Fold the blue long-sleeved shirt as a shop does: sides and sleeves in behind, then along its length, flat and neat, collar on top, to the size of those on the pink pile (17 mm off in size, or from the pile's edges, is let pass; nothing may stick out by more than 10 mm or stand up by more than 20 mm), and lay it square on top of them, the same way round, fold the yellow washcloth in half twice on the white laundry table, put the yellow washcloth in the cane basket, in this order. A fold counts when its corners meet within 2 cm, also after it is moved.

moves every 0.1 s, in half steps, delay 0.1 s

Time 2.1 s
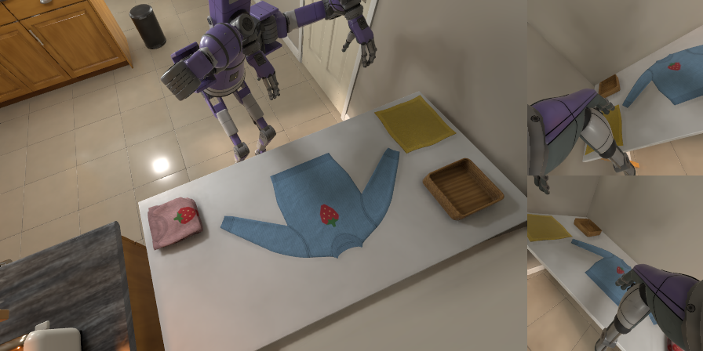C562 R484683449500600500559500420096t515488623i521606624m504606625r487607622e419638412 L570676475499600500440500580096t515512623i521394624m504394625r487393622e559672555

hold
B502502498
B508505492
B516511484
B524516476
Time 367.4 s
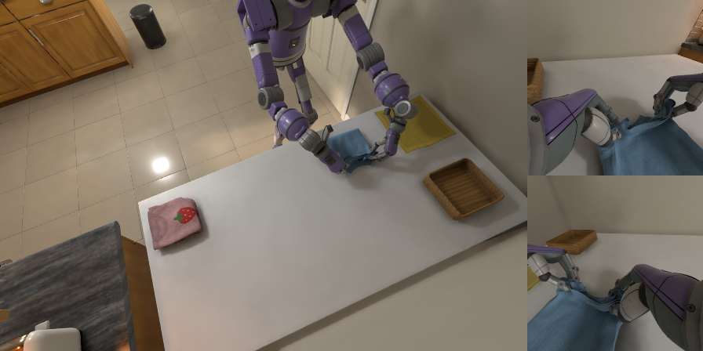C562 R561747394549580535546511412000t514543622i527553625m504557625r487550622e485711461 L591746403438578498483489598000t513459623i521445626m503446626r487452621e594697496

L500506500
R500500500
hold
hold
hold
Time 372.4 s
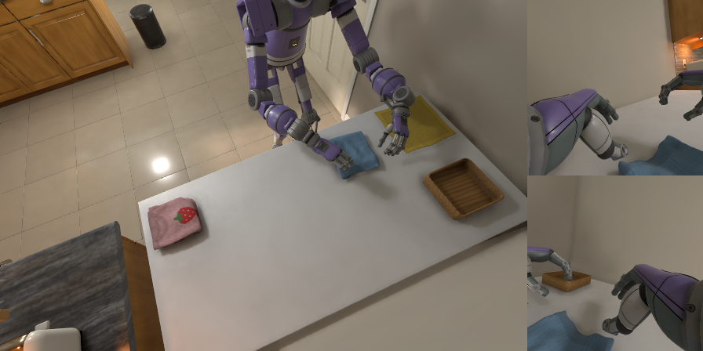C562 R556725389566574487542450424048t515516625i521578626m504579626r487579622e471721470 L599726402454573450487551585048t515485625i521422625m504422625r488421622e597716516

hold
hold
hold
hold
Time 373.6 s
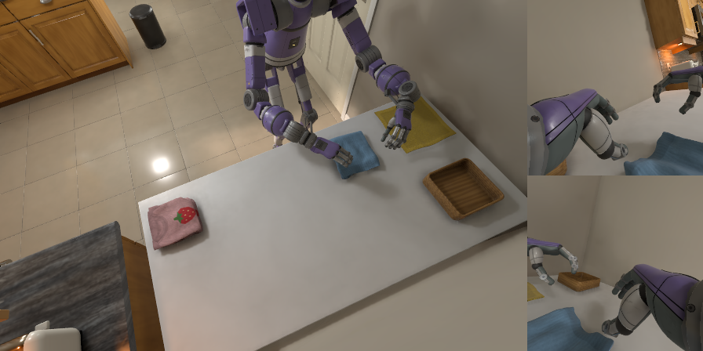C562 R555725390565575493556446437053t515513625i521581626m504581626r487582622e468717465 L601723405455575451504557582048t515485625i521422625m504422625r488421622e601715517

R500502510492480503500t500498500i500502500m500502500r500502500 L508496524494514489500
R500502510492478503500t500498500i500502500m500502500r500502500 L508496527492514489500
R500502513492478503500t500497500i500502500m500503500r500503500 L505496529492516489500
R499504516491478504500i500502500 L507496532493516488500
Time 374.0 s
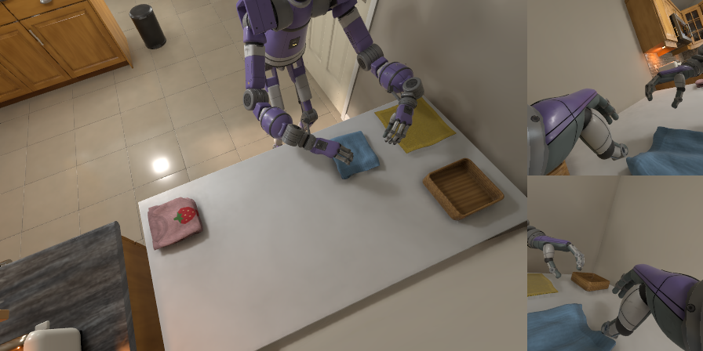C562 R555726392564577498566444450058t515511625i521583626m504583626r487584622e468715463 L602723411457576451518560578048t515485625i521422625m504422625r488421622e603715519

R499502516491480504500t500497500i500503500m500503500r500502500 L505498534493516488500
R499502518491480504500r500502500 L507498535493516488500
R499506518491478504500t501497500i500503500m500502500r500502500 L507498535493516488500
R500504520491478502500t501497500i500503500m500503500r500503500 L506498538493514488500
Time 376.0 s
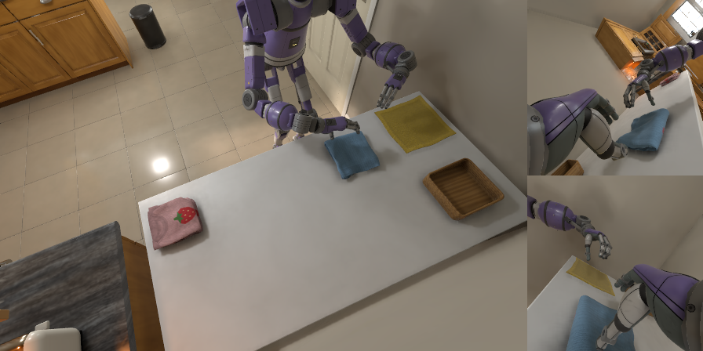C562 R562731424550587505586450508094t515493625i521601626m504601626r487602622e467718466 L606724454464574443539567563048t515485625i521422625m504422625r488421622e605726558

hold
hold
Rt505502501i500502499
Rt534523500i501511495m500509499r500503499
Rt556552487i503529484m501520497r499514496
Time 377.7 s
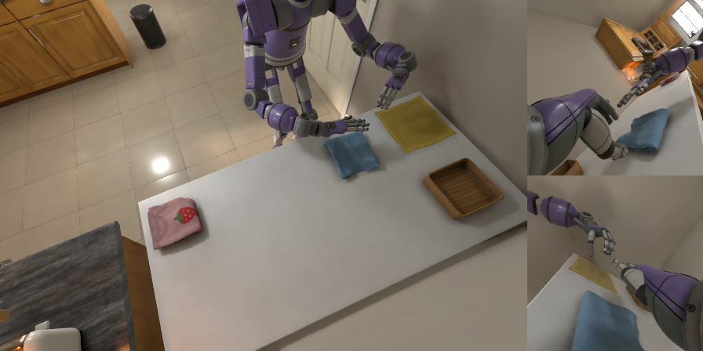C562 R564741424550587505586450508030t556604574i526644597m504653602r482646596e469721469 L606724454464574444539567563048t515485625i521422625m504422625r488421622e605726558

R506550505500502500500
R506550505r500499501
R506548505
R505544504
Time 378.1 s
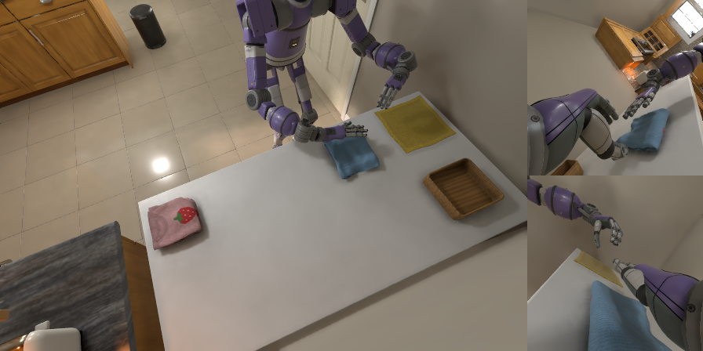C562 R565751425550587505586450507030t556604574i526644597m504653602r482645598e471723472 L606724454464574444539567563048t515485625i521422625m504422625r488421622e605726558

R504540505
R502534503
R501532502
R500528503
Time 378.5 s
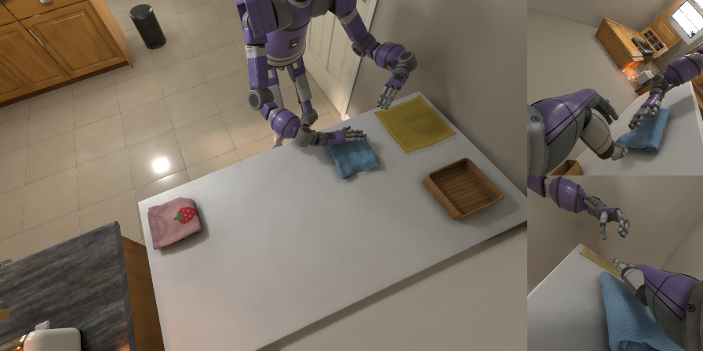C562 R566759426550586505586450507030t556604574i526644597m504653602r482645598e473725474 L606724454464574444539567563048t515485625i521422625m504422625r488421622e605726558

R501524504
R500520503
R500518503
R500516503
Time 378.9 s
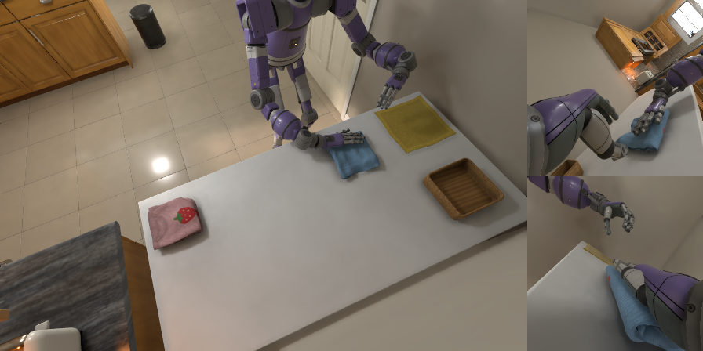C562 R566764427550587505586450507030t556604574i526644597m504653602r482645598e475726475 L606724454464574444539567563048t515485625i521422625m504422625r488421622e605726558

R501514504
R499512506
R498510507
R496510505
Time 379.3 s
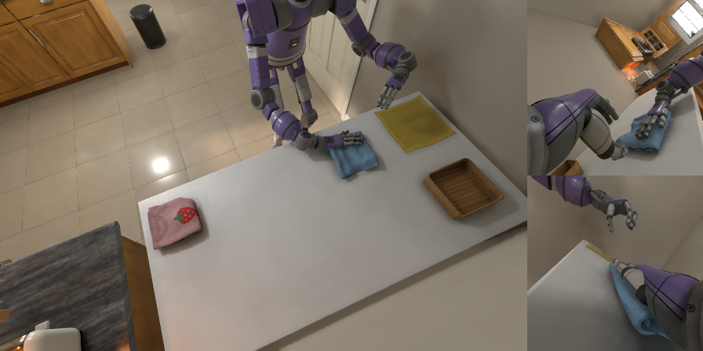C562 R566767428550587505586450507030t556604574i526644597m504653602r482645597e475726476 L606724454464574444539567563048t515485625i521422625m504422625r488421622e605726558

R498508504
R499506506
hold
R498504501
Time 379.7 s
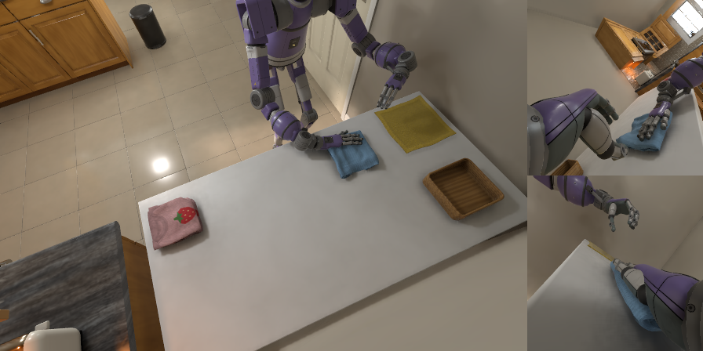C562 R565768429550587504586450507030t556604574i526644597m504653602r482645597e474727477 L606724454464574444539567563048t515485625i521422625m504422625r488421622e605726558

hold
hold
Ri501499500
Rt500499500
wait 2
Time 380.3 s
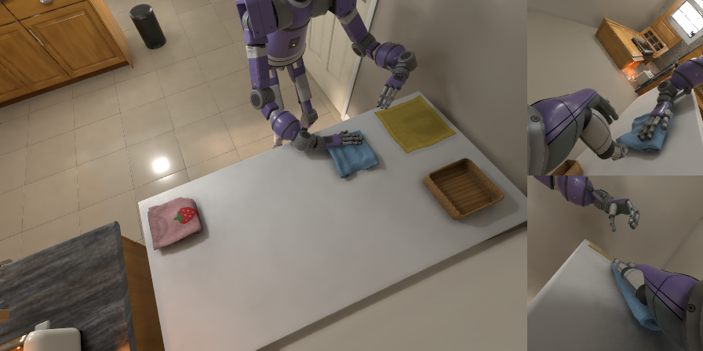C562 R565768429550587505586450507029t555604574i527643597m504653602r482645597e474727477 L606724454464574444539567563048t515485625i521422625m504422625r488421622e605726558

R500508500
R501510502t499501501
R501510502t498501501
R500512500t499501500r500499501
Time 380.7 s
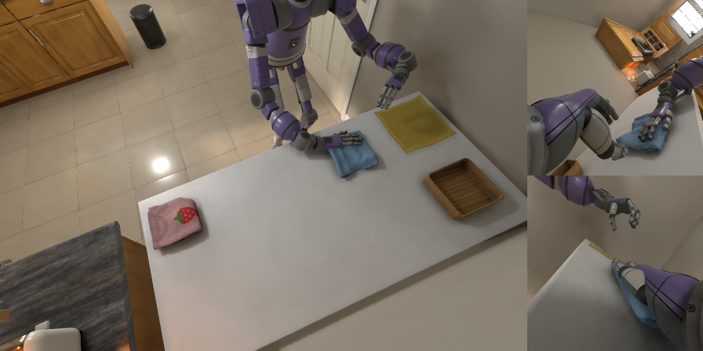C562 R565769429550586504586450507030t556603575i527643596m504653602r482645597e475727477 L606724454464574444539567563048t515485625i521422625m504422625r488421622e605726558

R500512500
R500512500
R500512500i500500501
R500512500
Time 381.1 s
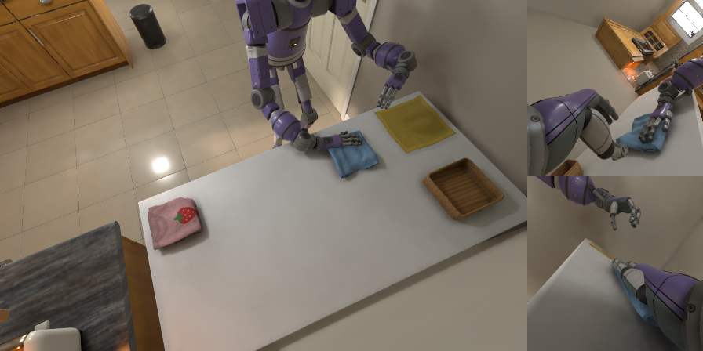C562 R565770429550587504586450507029t556604574i527643596m504653602r482645597e475727477 L606724455464574444539567563048t515485625i521422625m504422625r488421622e605726558

R500514500
Rr500499502
R498514501i499499501
Ri499499502
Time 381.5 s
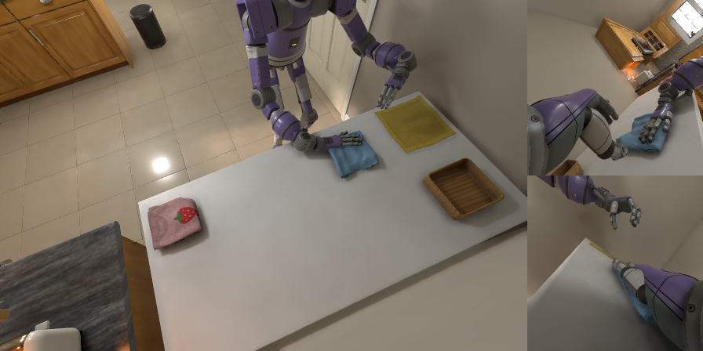C562 R565770429550586504586450507030t556604574i527644596m504653602r482646597e475727477 L606724455464574444539567563048t515485625i521422625m504422625r488421622e605726558

hold
R499514498i500498502
Rt499500501i500499501
Ri500498501
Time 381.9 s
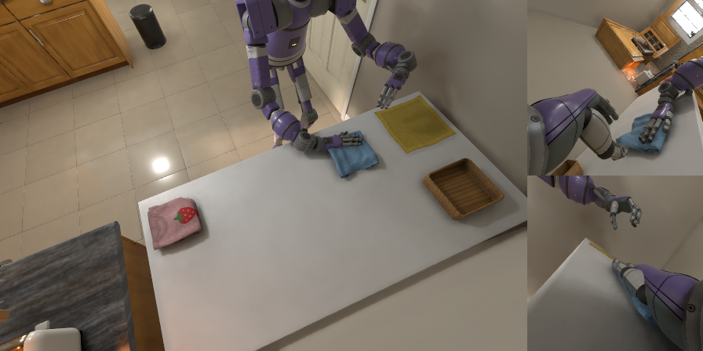C562 R565770429550586504586450507030t556604574i526644596m504653602r482645597e475727477 L606724455464574444539567563048t515485625i521422625m504422625r488421622e605726558

R498514501i500498502
Rt499500500
hold
hold
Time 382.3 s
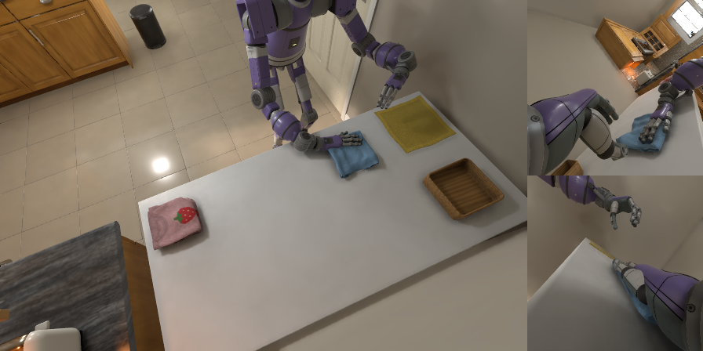C562 R565770429550587504586450507030t555604575i526643597m504653602r482645597e475727477 L606724455464574444539567563048t515485625i521422625m504422625r488421622e605726558

Rr500498502
Rt499501500i501498502
R498504501r500498501
R498486501r500498501
R500470500
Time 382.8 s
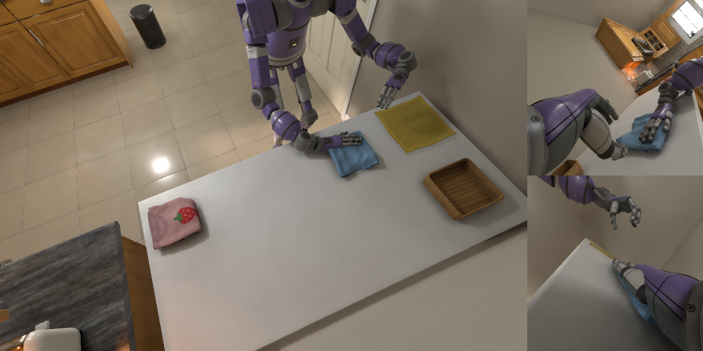C562 R565769429550587504586450507029t555604575i527643597m504653602r482644598e474727477 L606724455464574444539567563048t515485625i521422625m504422625r488421622e605726558

R500464500i500500501
R500466500499504498500t501500500i500501499r500501500
R499476498500512500500
R498484497500516500500i500501499r500501499
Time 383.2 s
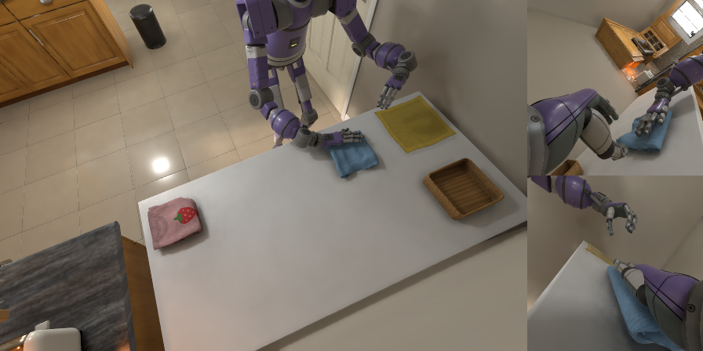C562 R565762429550587503586450505029t556604574i527642598m504653602r482644598e471727478 L606724454464574444539567563048t515485625i521422625m504422625r488421622e605726558

R498486494500516500500
R498486491500518500500
R497488490499520498500t501500500
R496490488499518498500t499500500
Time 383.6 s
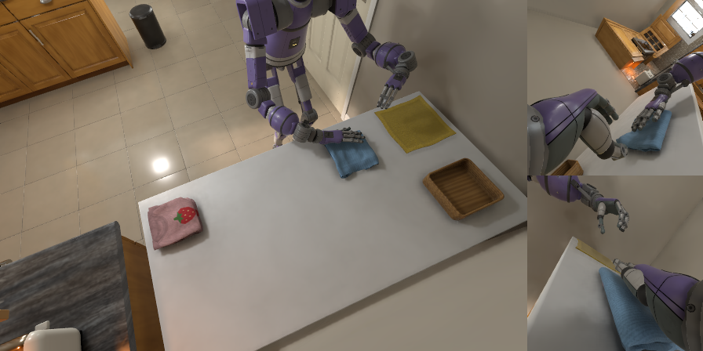C562 R565759427550587496586450493030t556604574i527644597m504653602r482644597e468729481 L606724454464574444539567563048t515485625i521422625m504422625r488421622e605726558

R495492486500518500500t500500499
R493492485500520500500t499500500
R493492485500520500500t499501500
R495494484500522500500t498501500
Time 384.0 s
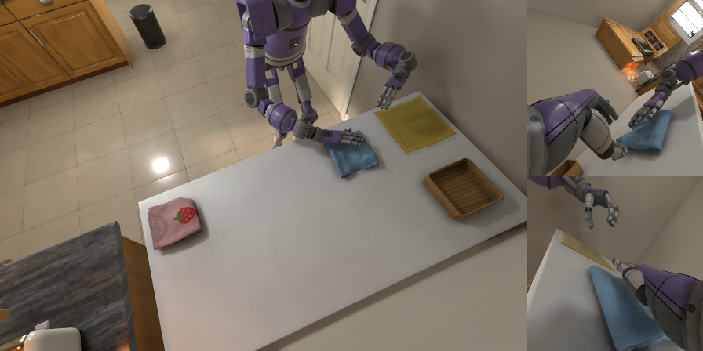C562 R563757424549587489584450480030t556603574i527644597m504653602r482645597e466730483 L606724454464574444539567563048t515485625i521422625m504422625r488421622e605726558

R495496484500522500500
R496498485500520500500t501500500
R496500488500520500500t501500500
R496500488500522500500
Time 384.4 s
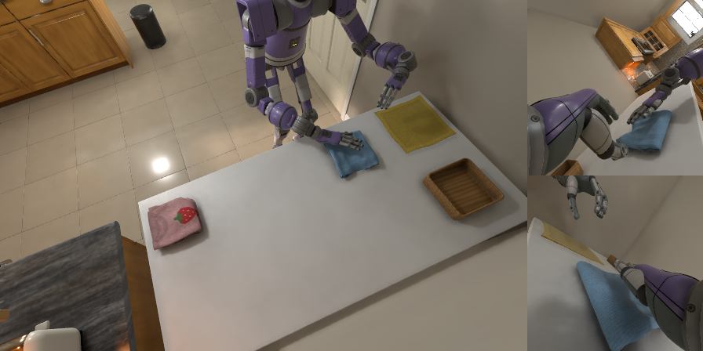C562 R562756420546587481579450465029t556604574i527644597m504653602r482645597e468732487 L606724454464574444539567563048t515485625i521422625m504422625r488421622e605726558

R496502488500522500500
R496502488498522501500
R495502486498522501500t501499500e514510522
R496500488500522500500e508506514
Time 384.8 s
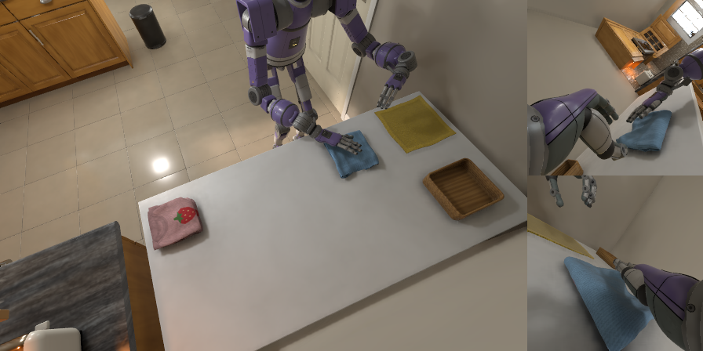C562 R561757417542587474574450454029t556604574i527644597m504653602r482645597e472735493 L606724454464574444539567563048t515485625i521422625m504422625r488421622e605726558

R496500488500522500500t500500501e511506514
R498500487498522501500e518506517
R498502487498522501500e519506518
R497500490500520500500e521504517
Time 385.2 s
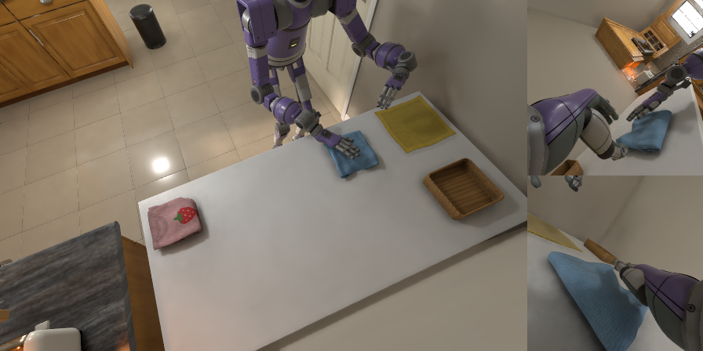C562 R560756414537587467565450443030t556604575i527644597m504653602r482645597e475736496 L606724454464574444539567563048t515485625i521422625m504422625r488421622e605726558

R497500490500520500500e522504519
R498502491500520500500e523504517
R498504494500520500500e523504517
R498502494498520501500e523502517
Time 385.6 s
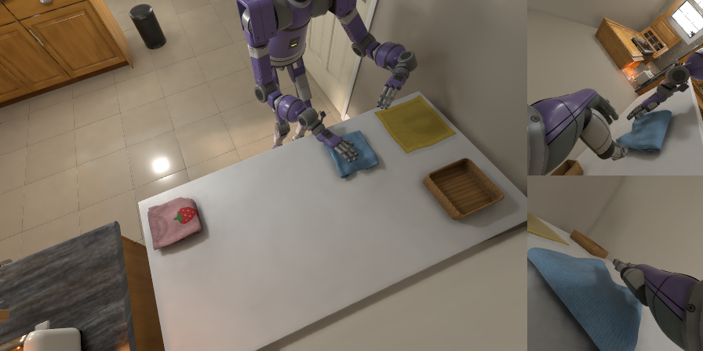C562 R559757411532587462555450433030t556604575i527644597m504653602r482645597e479737499 L606724454464574444539567563048t515485625i521422625m504422625r488421622e605726558

R500500493498520501500e525500516
R500504493500520500500e527500515
R501510494500520500500
R502516496500518500500e533500520
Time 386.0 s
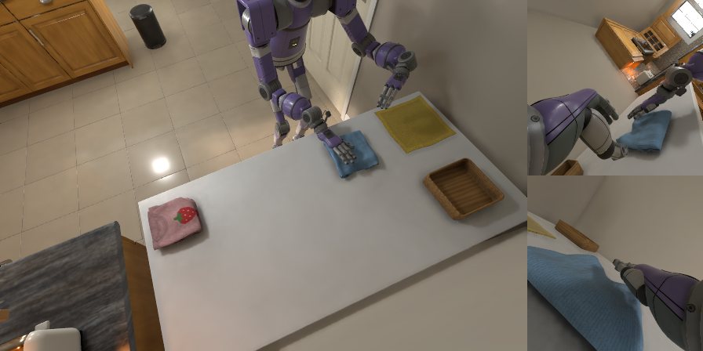C562 R559758410526587457544450426030t556604575i527644597m504653602r482645597e486737504 L606724454464574444539567563048t515485625i521422625m504422625r488421622e605726558

R503520498498516501500e528498517
R502524499498514501500e524498515
R500528500500512500500e513498508
R500534500500508500500e502500499
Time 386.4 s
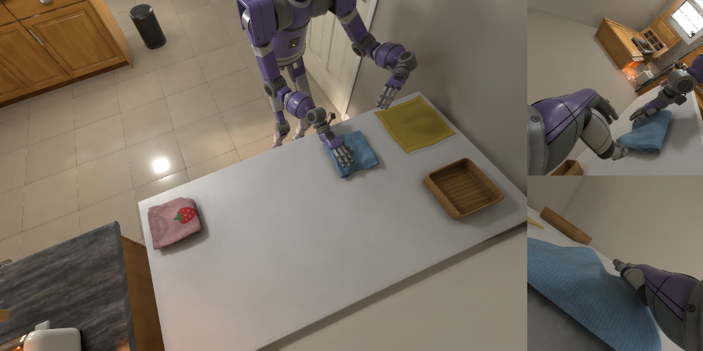C562 R559763409520587454534450421030t556604575i527644597m504653602r482645597e490736506 L606724454464574444539567563048t515485625i521422625m504422625r488421622e605726558

R500540500e493500490
R500536500e490500490
R500520500
hold
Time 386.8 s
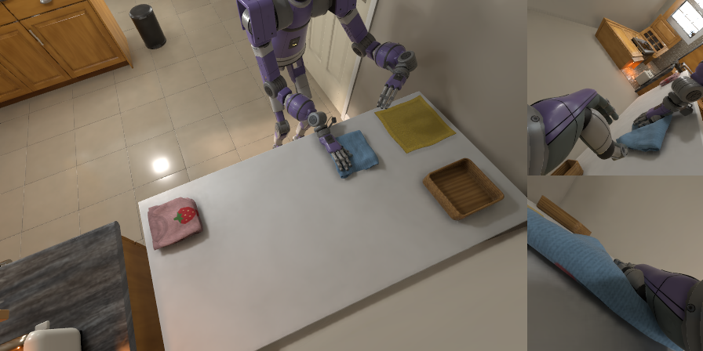C562 R559768409520586454533450420030t555604575i527644597m504653602r482645597e489736505 L606724455464574444539567563048t515485625i521422625m504422625r488421622e605726558

hold
Rt500500499
hold
hold
Rt501500500
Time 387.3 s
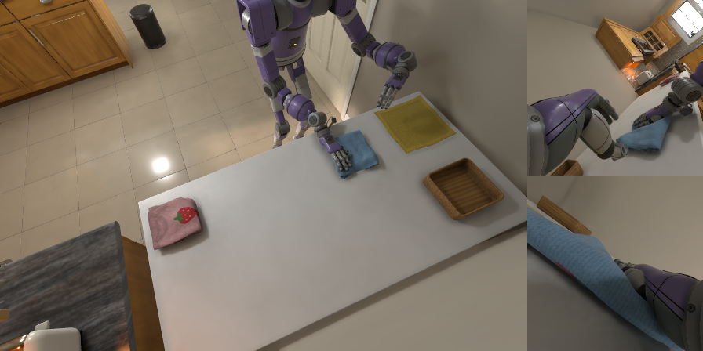C562 R559769409520587455533450420029t555604574i527644597m504653602r482645597e489736504 L606724455464574444539567563048t515485625i521422625m504422625r488421622e605726558

R500512500
R500514500
hold
R497514500
R497516500t501499501
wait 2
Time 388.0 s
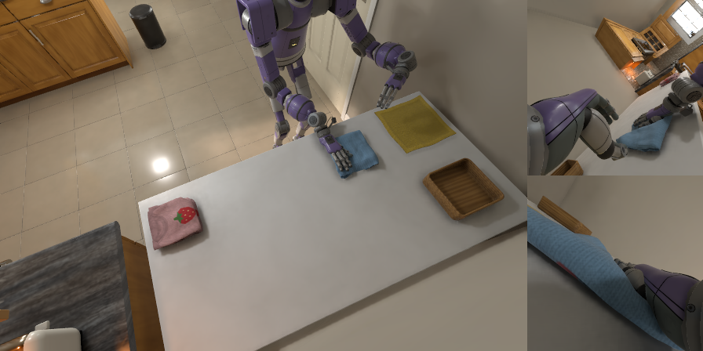C562 R559769409521587455534450420030t556604575i527644597m504653602r482645597e489736504 L605724455464574444539567563048t515485625i521422625m504422625r488421622e605726558

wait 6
Rt499500500
hold
hold
R499516498t501500500
Rt502500500
hold
hold
Rt501499500
Rt501500500
hold
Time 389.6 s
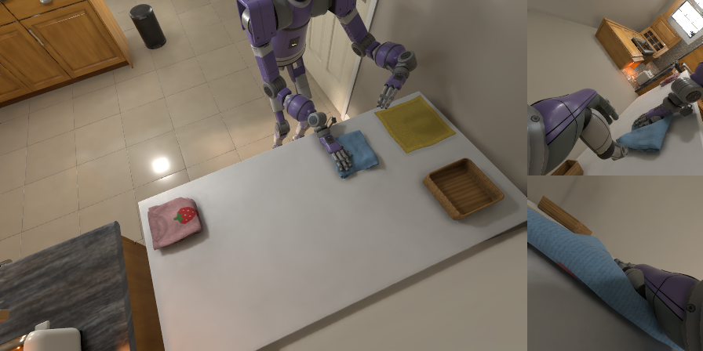C562 R559769409521587455534450420030t556604574i527644597m504653602r482645597e489736504 L605724455464574444539567563048t515485625i521422625m504422625r488421622e605726558

R497514500
R498498501t500500501e494502499
R500480500e486502488
R504466499495502504500e485500484
R508460501t500500501e487496480
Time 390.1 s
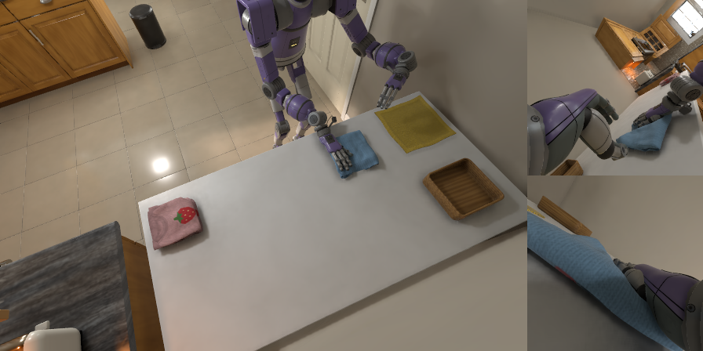C562 R559766409519587455534451420030t557603575i527644597m504653602r482645597e486736502 L606724454464574444539567563048t515485625i521422625m504422625r488421622e605727558

R520464507498502501500t498501500e497494480
R533472510500504500500t499500500e513492480
R550480512500504500500e523488477
R561486514500504500500e531484471
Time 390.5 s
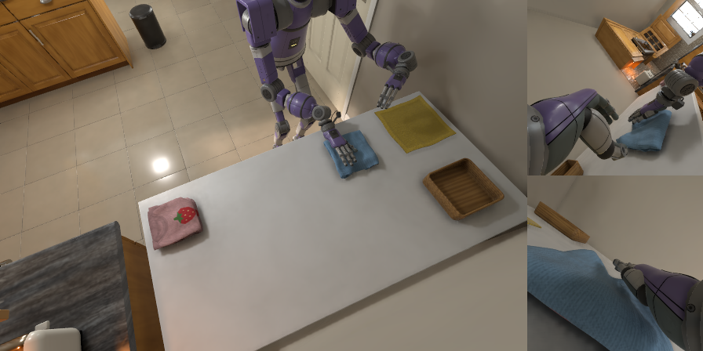C562 R565759411517587453532450420030t555604575i527644597m504653602r482645597e488735497 L606724454464574444539567563048t515485625i521422625m504422625r488421622e605726558

R563496517500504500500e535480471
R563502520500504500500e537478472
R559508518500504500500e537478477
R552514516e537480479
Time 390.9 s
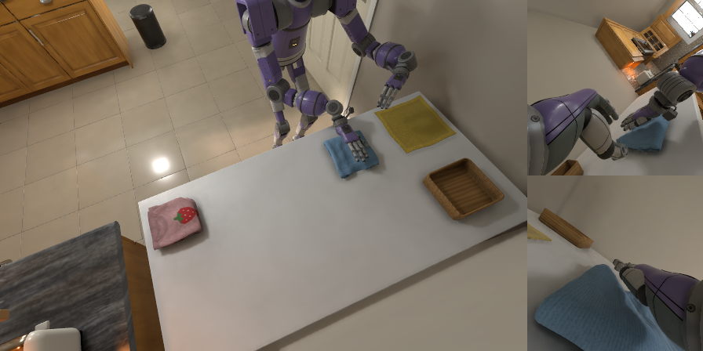C562 R579758415516586452529450419030t556603575i527644597m504653602r482645597e497730491 L606724454464574444539567563048t515485625i521422625m504422625r488421622e605726558

R536520511500502500500e524484482
R519526505e514486482
R508534504e505488484
R504540502e503490485
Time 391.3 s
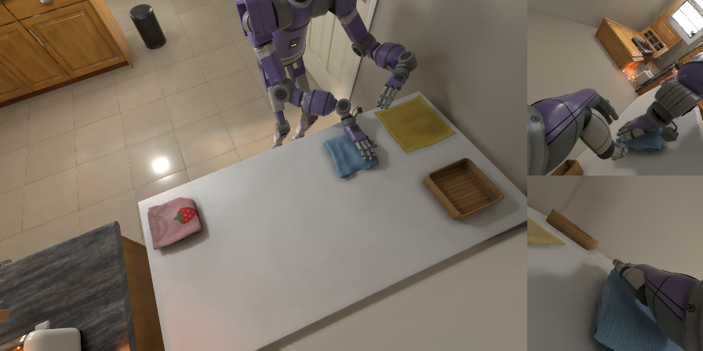C562 R586764417515586452528450418030t556603575i527644597m504653602r482645597e501727487 L606724454464574444539567563048t515485625i521422625m504422625r488421622e605726558

R500528500e502494489
hold
R500502500t500501500
Ri499500500
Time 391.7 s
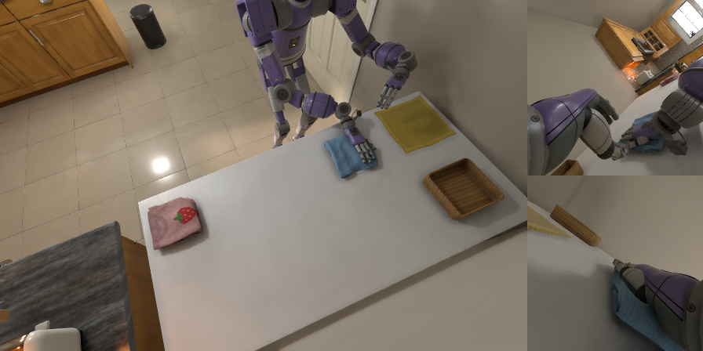C562 R586768417515586452528450418030t556603575i527644597m504653602r482645597e501726486 L606724454464574444539567563048t515485625i521422625m504422625r488421622e605726558

Rt500501499
Rt500500499i499499500
hold
R500504500
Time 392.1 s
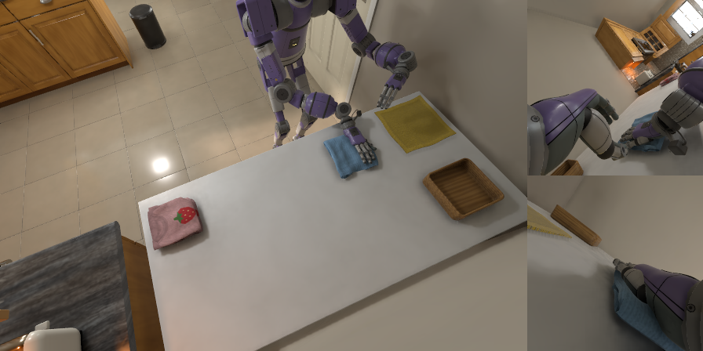C562 R586768417515586452528450418029t556604574i526643597m504653602r482645597e501726486 L606724454464574444539567563048t515485625i521422625m504422625r488421622e605726558

R500508500
R500512500
R500514500t500500501
R499514498i500500501
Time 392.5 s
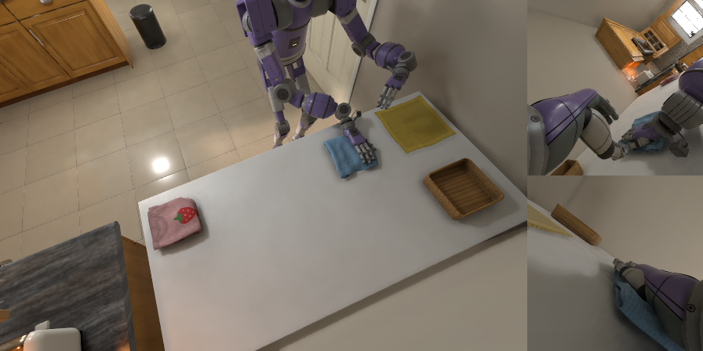C562 R586769417515586452528450418030t556604574i526643596m504653602r482645597e502726486 L606724454464574444539567563048t515485625i521422625m504422625r488421622e605726558

R499514498
R497514500
R497514500
Ri500498502
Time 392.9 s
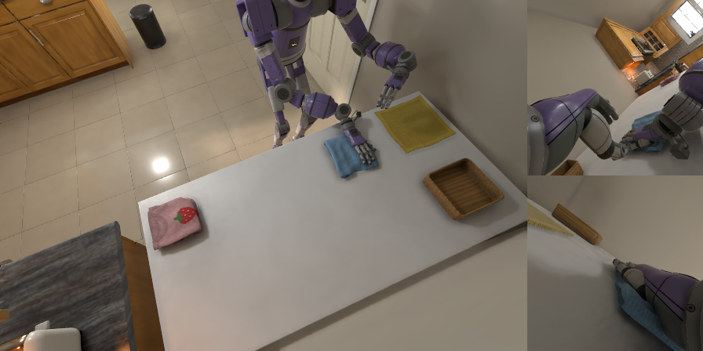C562 R586770417516587453528450418030t556604575i526644596m504653602r482645597e502726486 L606724455464574444539567563048t515485625i521422625m504422625r488421622e605726558

R498516497
hold
hold
R496516498i501499501
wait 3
